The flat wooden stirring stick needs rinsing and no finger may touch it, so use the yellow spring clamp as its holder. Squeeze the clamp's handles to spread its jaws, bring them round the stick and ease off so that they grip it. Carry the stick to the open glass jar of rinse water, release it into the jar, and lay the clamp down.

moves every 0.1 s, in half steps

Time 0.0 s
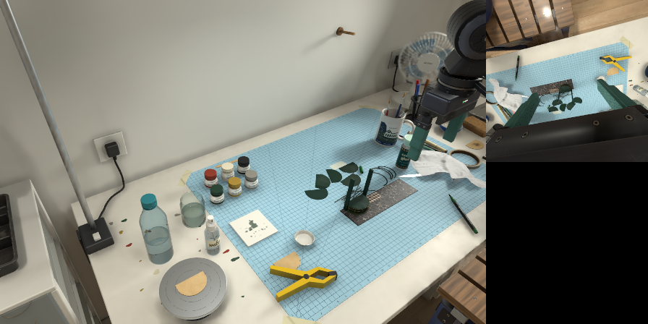C537 R596600395500600500417500444110e697470371

hold
R488506493496494499500
R467516486493486495500
R436534472487474489500
R408552460481462482500
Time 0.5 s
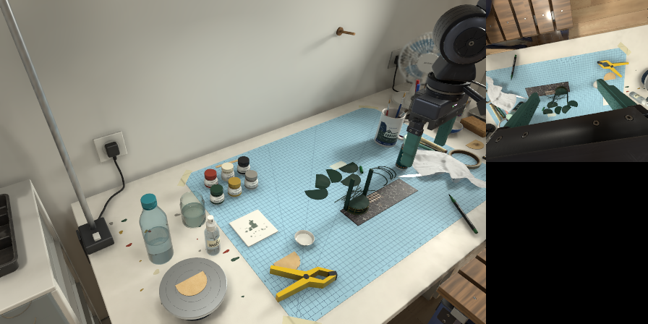C537 R590602393503600496422500437110e691471373

R386568451478454479500
R378580449477450476500
R376586450477448475500
R378590450479448471500
R377594452481448470500
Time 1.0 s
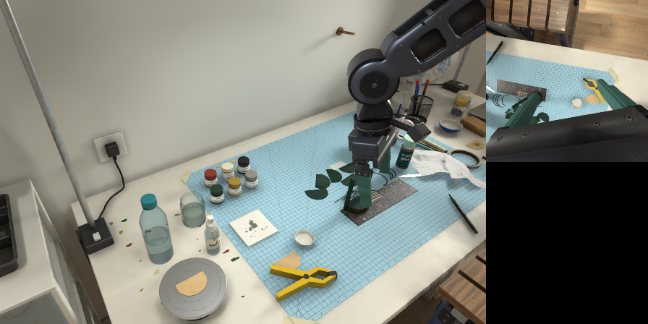C537 R567618383524596486448501415110e653480381

R381598454483448470500
R382600456486450469500
R383602459488450470500
R385604464490452469500
R387606467492452469500
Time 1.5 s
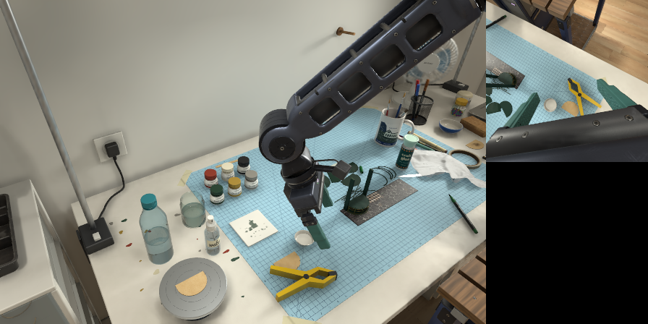C537 R543638375549587490480500402110e614503385

R388608467497454469500
R391610471498454470500
R401608474500458472500
R416602480500464477500
R438586483502474484500
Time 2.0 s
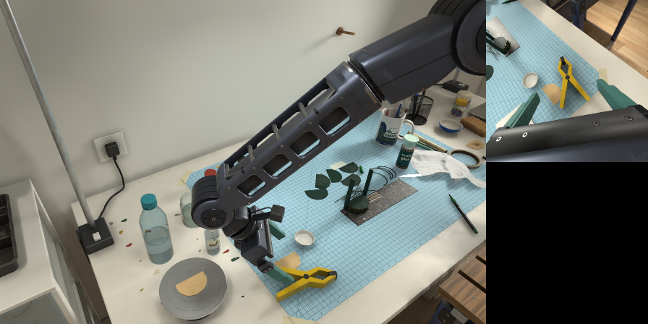C537 R523659370565575506509500400110e586536381

R459568489502482490500
R477544494
R487524500
hold
hold
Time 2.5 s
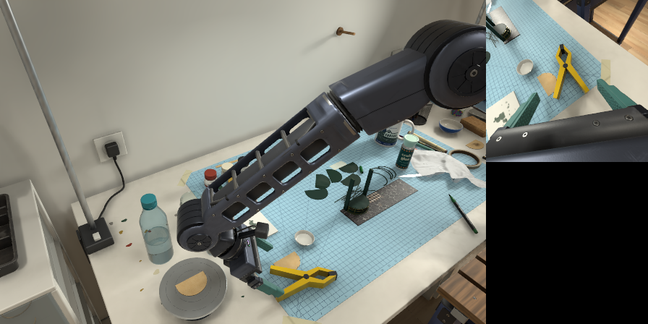C537 R519666369567573510515500401110e579548378

R500502500
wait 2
R504510500
R510528497
R514546497
R514554497
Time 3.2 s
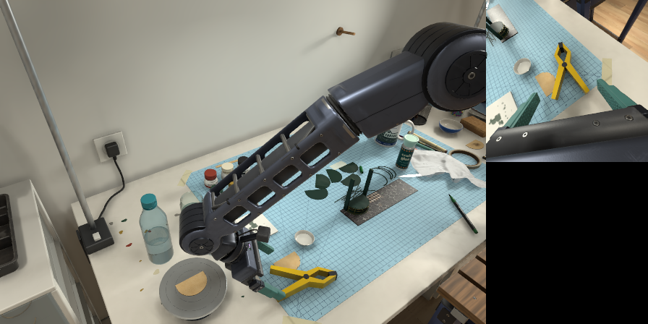C537 R520670369567573510515500401110e579549378

R511552498
R507546498
R504534500
hold
hold
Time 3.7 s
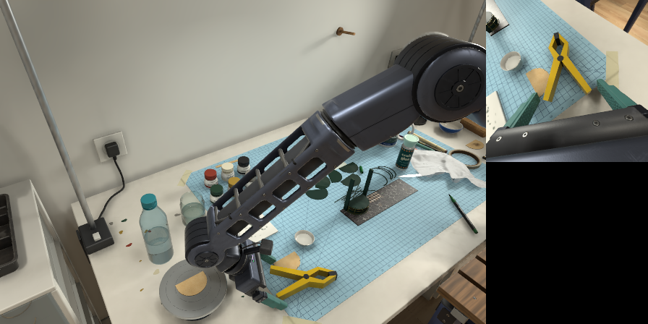C537 R522678368567573510515500401110e577554377

R500502500
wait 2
R500500500500500500460
R500500500500500500460
R500500500500500500460
hold
R500498500500500500460
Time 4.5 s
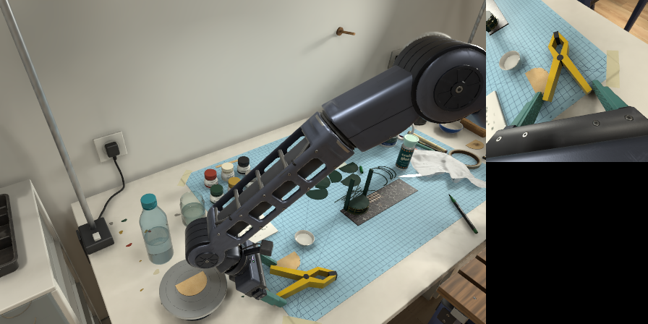C537 R522678369567573510515500401094e577554377

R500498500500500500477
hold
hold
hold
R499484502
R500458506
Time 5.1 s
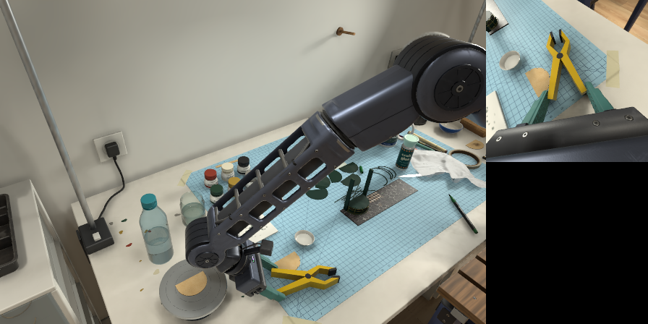C537 R522678369567573510515500401068e577554377

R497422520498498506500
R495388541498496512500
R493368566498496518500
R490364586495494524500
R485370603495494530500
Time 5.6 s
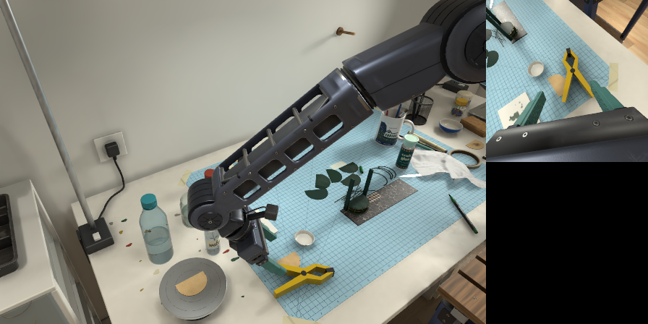C537 R521658377560579510517500401079e585537382

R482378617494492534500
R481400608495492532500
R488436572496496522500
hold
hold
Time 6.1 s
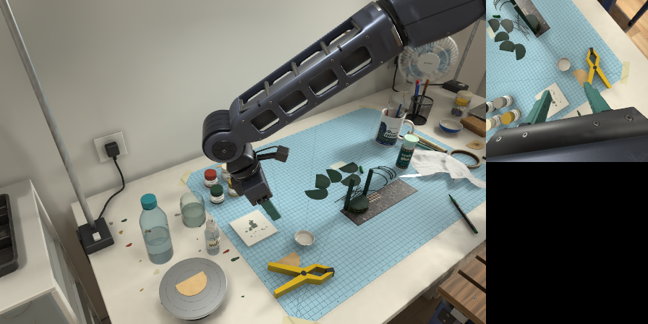C537 R518641394545589509521500402062e598521391

hold
hold
R502510484501502496540
R503524463500502494540
R505546434502504488540
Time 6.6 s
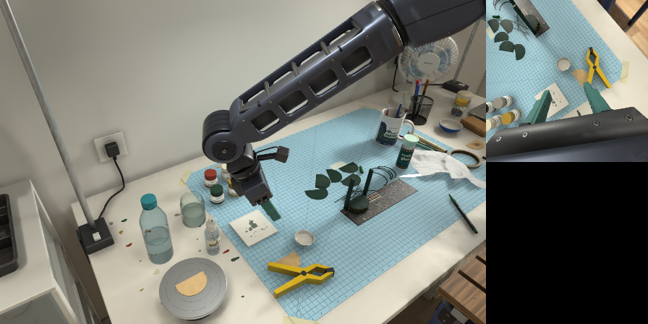C537 R518641393546589509520500402062e597522390

R509566414504504484540
R509584401504506482540
R510592404502506482531
R506594419501504485500
R505586440502504488500
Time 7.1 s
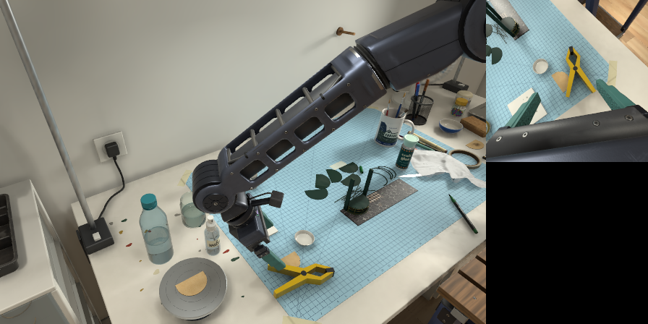C537 R519657376555583509517500401110e587534382

R504570461
R501552479
R502532490
hold
R501506498
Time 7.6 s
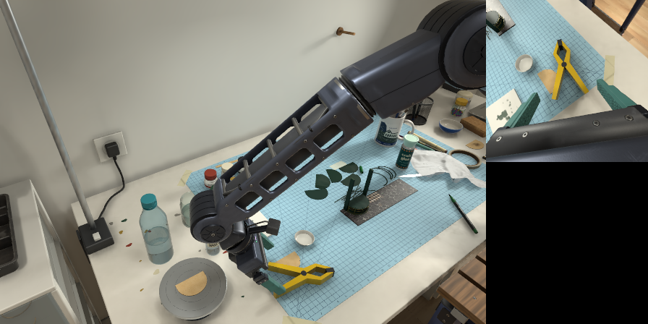C537 R520667371558581509516500401110e583541380

hold
hold
R500500500
R500504500
R502518501
R504534500
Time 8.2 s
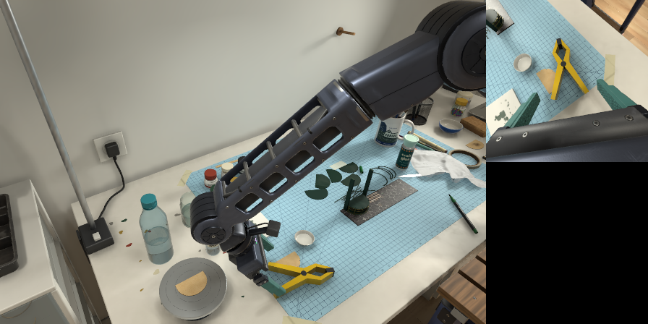C537 R520668371558581509516500401110e583542380

R504548500
R504552500
R504546500
R504538500
R503526499
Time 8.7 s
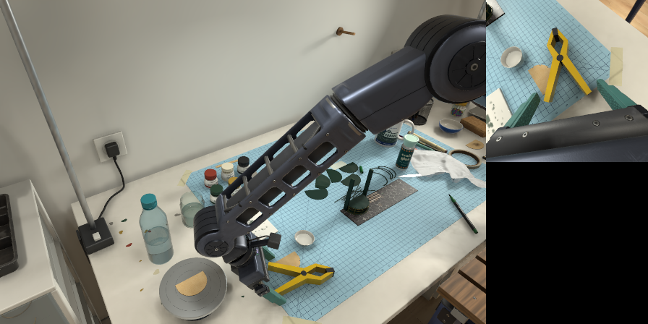C537 R521677370558581509516500401110e580547379

hold
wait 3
R500500500500500500460
R500498500500500500460
R500498500500500500460
hold
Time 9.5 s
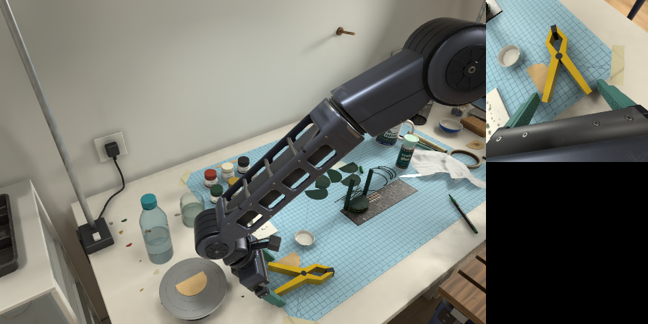C537 R521679370558581509516500401102e580548379

hold
R500500500500500500471
hold
hold
hold
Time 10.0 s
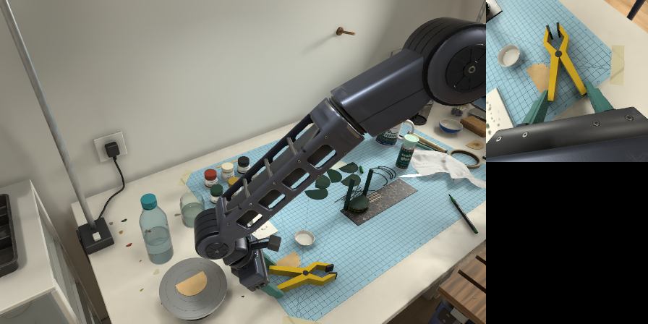C537 R521679370558581509516500401068e580548379

hold
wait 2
R500476506
R499450515499500504500
R494414538498498510500
R488392562496496518500
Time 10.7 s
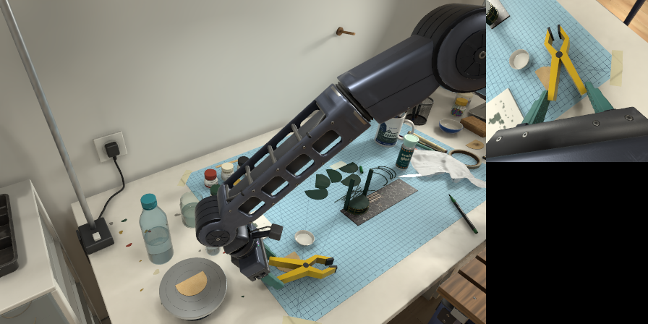C537 R521673372556582509516500401068e582543381

R483382586495494526500
R481382602495492532500
R477386615493492536500
R474392623492492538500
R469400629492492540500
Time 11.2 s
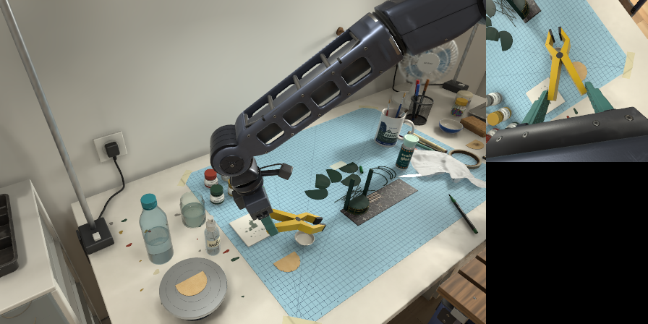C537 R517651392537593507520500402068e596523391

R468404633491492541500
R465410636490490545500
R464412638489490547500
R461418639488490549500
R462424644486490550500
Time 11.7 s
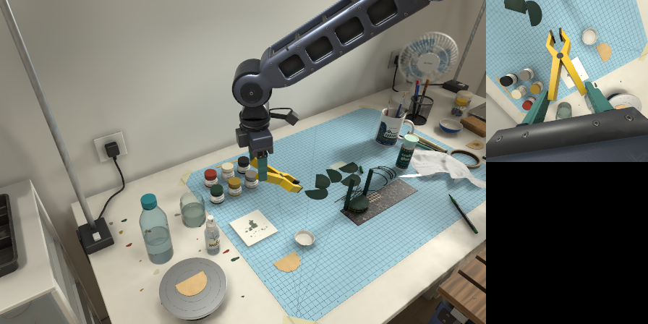C537 R509631421504600501527500404068e613510406

R461430646485488552500
R460436649482488555500
R461444652481488557500
R464454655478488558500
R468468657478486560500e572536644
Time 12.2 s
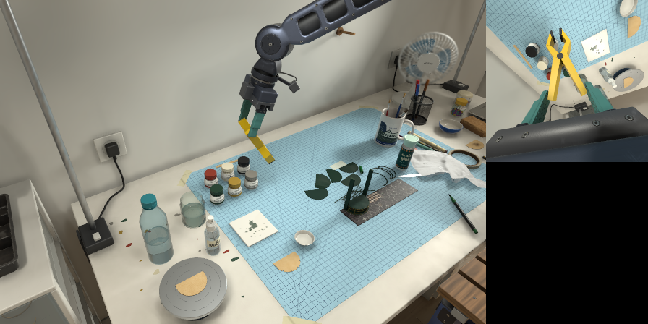C537 R501620450468594487536500407068e628508428

R471482658475486561500e562550638
R478502656475486561500e555568640
R486522653474488559500e561598659
R494546643475490555500e569628677
R501568630475490550500e571656682
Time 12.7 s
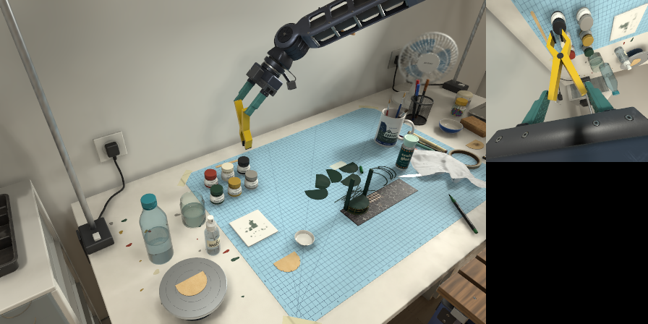C537 R498623480437572469544500410068e640523457

R504584604480492542500e559656656
R506592577484494530500
R505582544
R502568524495498509500
R501542509
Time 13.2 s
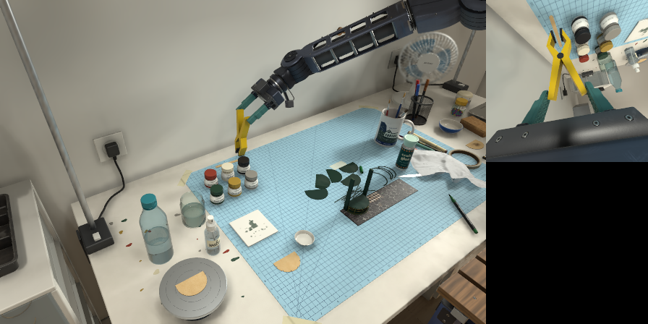C537 R499638492428557462547500412068e648547480

hold
R500508500499500502500
R500502500
hold
hold
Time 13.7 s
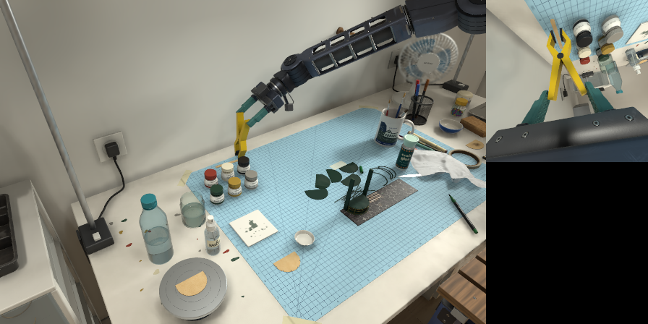C537 R499640493427557461547500412068e648550482

R501500503503500492500
R500502504507500486500
R500508506509500482500
R500518506508500484500
R500522506506500489500
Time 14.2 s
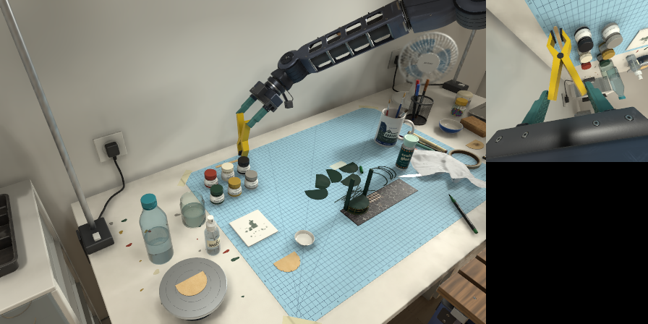C537 R499642494432563463547500412068e643546477

R499522502505500493500
R501516503
hold
R500504500
hold
hold
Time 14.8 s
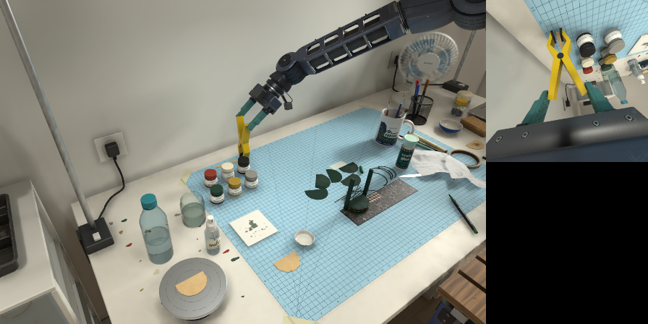C537 R499645494434566465547500412068e641546476

R501502498500500500506
R500504500
hold
R500504500498500499506
R501504498500500500506
R501502498500500500506
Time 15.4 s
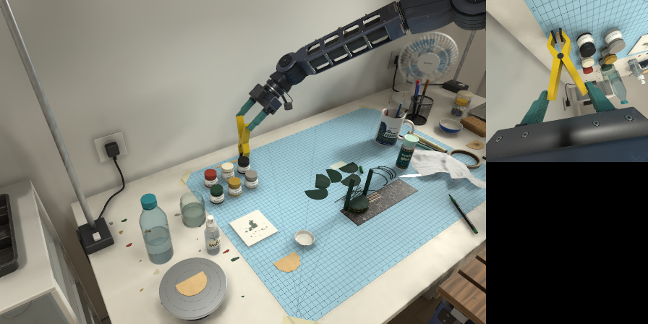C537 R499645494434566465547501412070e641547476

R501502498498500499506
R498502499498500499506
R498502499498500499506
hold
R501502498500500500506
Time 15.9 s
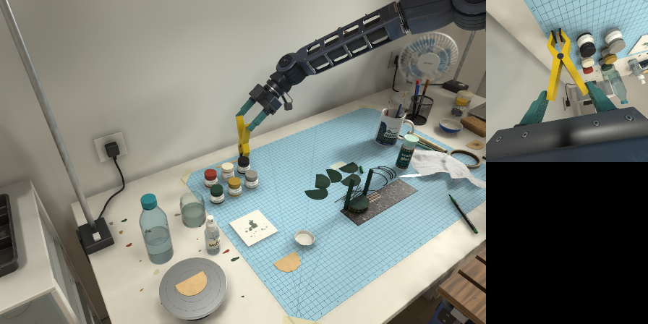C537 R499645494434566465547500412073e641547476

hold
R501502498500500500506
hold
R498500499501500498506
hold
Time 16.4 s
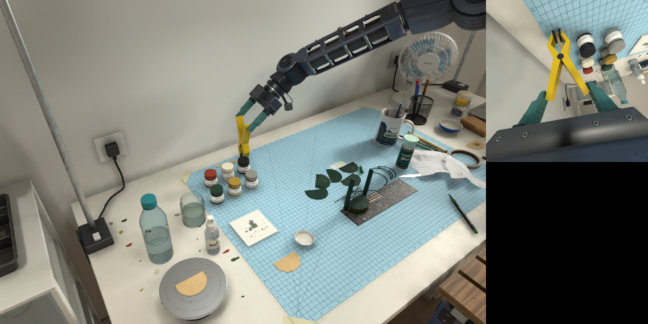C537 R499645494433566465547501412076e641547476

R500500500500500500506
hold
hold
R498482499
R499460497501498498500
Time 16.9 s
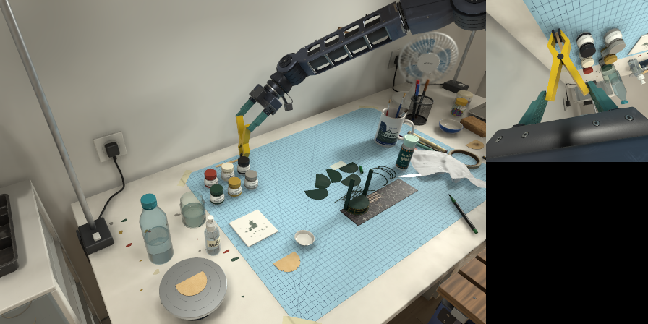C537 R499645494433566465547500412076e641547476

R497428490501496498500
R495404483501492496500
R491388471503488492500
R486382457506482489500
R483382442509476486500
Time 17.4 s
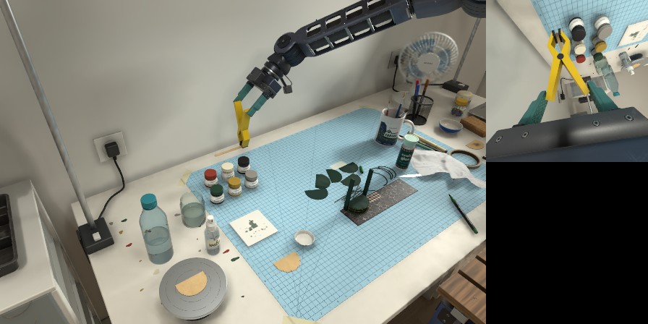C537 R498628490438569462552500415076e640536469

R480386428512472485500
R478398415515466482500
R477408406518462481500
R475420399518458479500
R476434397521456478500
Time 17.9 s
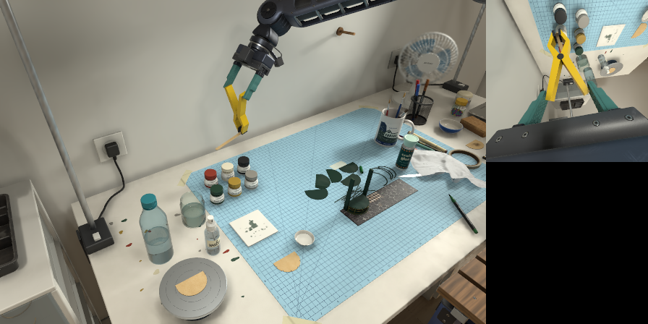C537 R493608474456579457570501429076e631527455

R478446398523454479500
R479454396526454482500
R482466399527454484500
R483472402527454484500
R484482405526454486500
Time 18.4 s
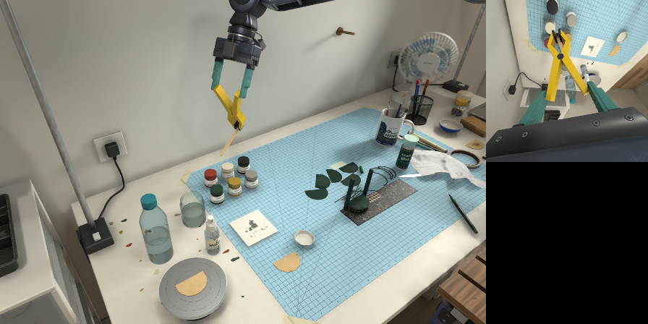C537 R489599454480590462589501454076e620524441

R483486406528454487500
R485492409529454490500
R486496412531454492500
R487502414532454495500
R486506416531454497500
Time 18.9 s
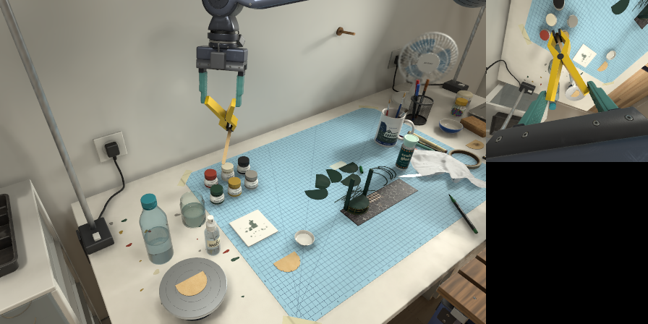C537 R486598436496597477599500484076e611523428

R483510419530454498500
R482516423530454500500
R483520425531454503500
R482522427531454503500
R481526429532454505500
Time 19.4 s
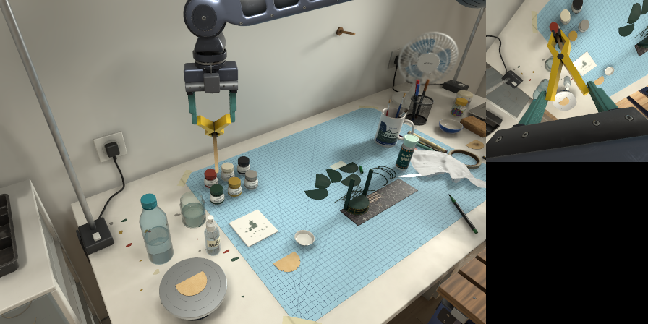C537 R483601421500600497599500516076e606521416

R478528432531454507500
R477532434528454510500
R476534438528456510500
R475536446524462511500
R479534454520468510500
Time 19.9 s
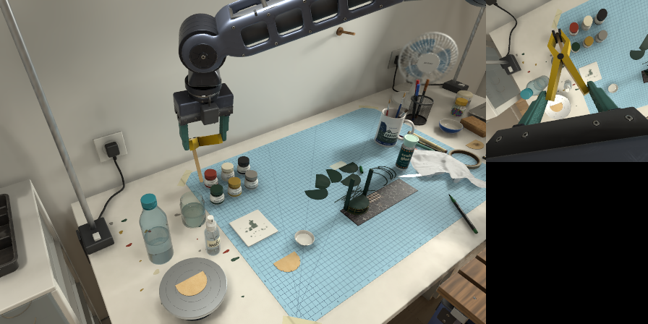C537 R478607408492598516589500545076e604518406

R483528466516474508500
R487524476511482506500
R493516485507488505500
hold
hold
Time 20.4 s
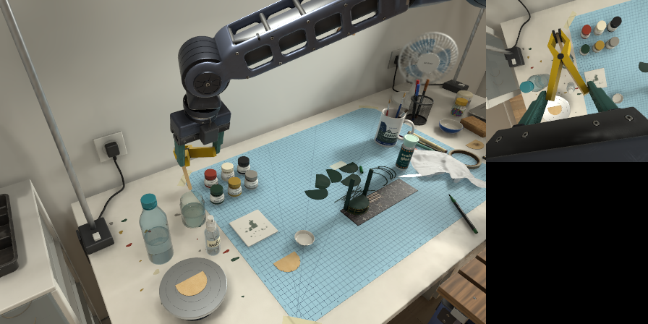C537 R476612403486597522583500555076e603518403

hold
R500498500
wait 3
R501518496
R504538495
R506566489
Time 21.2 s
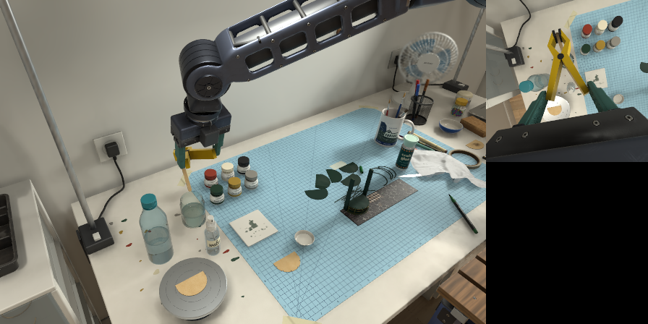C537 R476613403485596522583500556076e603519402

R509582488
R507592486
R509592486
R507582486
R506570489
